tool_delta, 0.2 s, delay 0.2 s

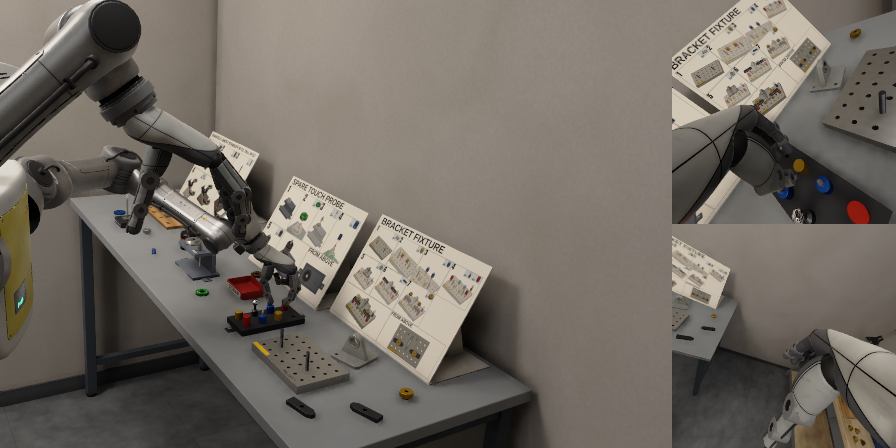R -163 274 816, 0 100 0, 98 0 22, 104, tips 9 -10 133, 25 112 135, 7 113 135, -11 113 131. L -93 746 1654, 0 100 0, -100 0 -9, 22, tips 15 -31 134, 25 -70 136, 7 -70 135, -11 -43 72. Base. Camera 815, 2 31 95, 100 -7 0

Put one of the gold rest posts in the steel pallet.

R500500500500500500500 L505498523500500500499m500499500r500500500
